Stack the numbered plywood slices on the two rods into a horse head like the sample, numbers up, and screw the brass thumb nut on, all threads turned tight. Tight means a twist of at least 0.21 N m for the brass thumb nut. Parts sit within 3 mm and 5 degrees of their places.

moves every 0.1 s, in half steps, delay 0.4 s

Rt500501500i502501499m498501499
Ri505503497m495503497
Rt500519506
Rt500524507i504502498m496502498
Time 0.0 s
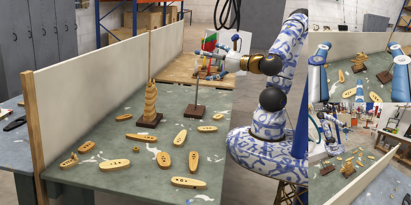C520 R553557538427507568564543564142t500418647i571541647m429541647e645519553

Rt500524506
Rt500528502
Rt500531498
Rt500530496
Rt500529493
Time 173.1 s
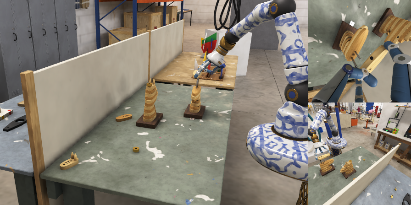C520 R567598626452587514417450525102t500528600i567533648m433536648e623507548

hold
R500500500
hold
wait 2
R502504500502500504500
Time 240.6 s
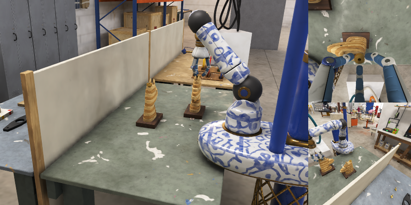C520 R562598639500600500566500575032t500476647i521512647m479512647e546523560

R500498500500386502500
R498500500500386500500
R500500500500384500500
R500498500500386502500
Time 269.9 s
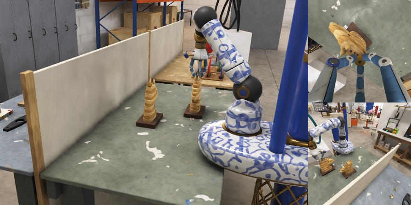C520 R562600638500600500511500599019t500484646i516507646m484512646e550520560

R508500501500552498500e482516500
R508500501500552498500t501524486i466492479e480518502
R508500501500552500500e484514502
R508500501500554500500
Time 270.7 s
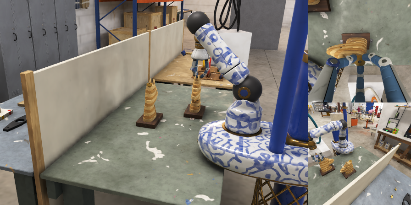C520 R562600638500600500578500562019t500484646i516506646m484512646e543525560

R508500499500520500500t501524486i464497479
R508500499500520498500t501524486m524473479
R502498500500494500500t501524485i464498478
Rt502524485
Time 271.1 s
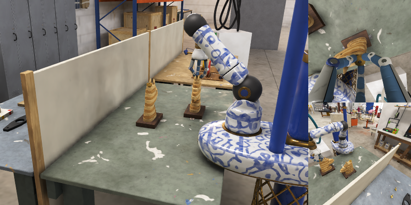C520 R562600639500600500595500531019t500484646i516505646m485513646e540527560

Rt502524486i464497478m524472478
Rt502524486i464497478
Rt502524486
R504500498500504500500t502524486i464498478
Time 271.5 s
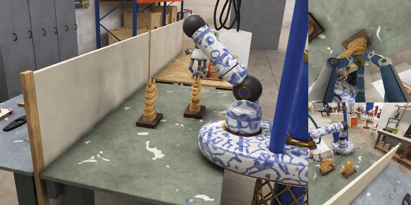C520 R561600639500600500597500525019t500484646i515506646m484513646e540528560

R504500498500510500500t502524485
R504500498500516500500t502524485i464499478m525472477
R504500498500518500500t502524485
R504500498498514500500t502524485m524471477
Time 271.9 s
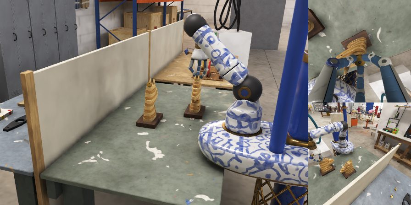C520 R561600639500600500596500527019t500484646i515506646m484512646e540527560

R504500498498508500500t502524486i464500478
R502500500500500500500t502524486i463500478
Rt502524486m524470477
Rt502523486
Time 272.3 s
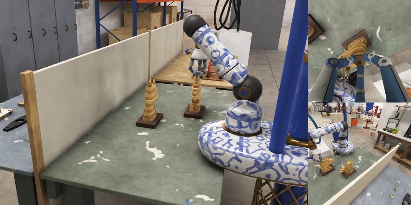C520 R561600639500600501598500518019t500484646i515506646m484513646e540528560

R502500498t502523486
Rt502523486
Rt502522487i466498479m525471477
R502498498t501511495i482499492m515487492
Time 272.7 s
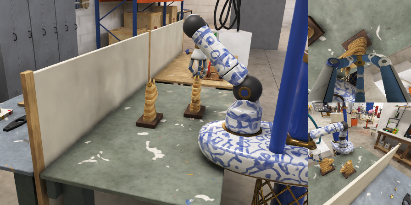C520 R561600639500600500599500517019t500485646i514507646m483513646e539528560

Rt500499500i499500500m500500501
Ri501501500m499500500
Rt500499500m498500500
Rt500499499i500502499m498500499
Rt500497499i501503499m497501499
Rt500493500i505506500m495501500
Rt500493500i506507500m496500500
Rt500495501i505505501m498499500
Ri502501501m500498500
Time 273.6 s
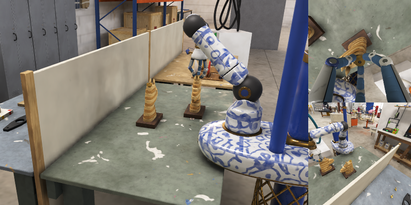C520 R561600639500600500599500516024t500482646i517507646m481514647e540528560

hold
R500498500
R500496500
R500494500
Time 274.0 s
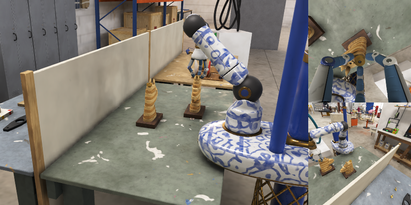C520 R562600639500600500599500516036t500475646i523513646m477514647e540528560

R500488500
R500482500
R500476500
R500470500
R500468500
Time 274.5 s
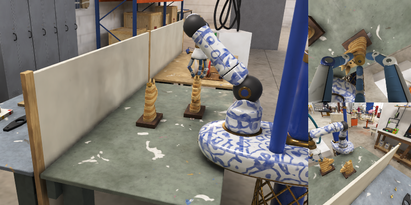C520 R562600639500600500599500516036t500474646i523513647m478513647e540528560

R500472500
R500482500
hold
hold
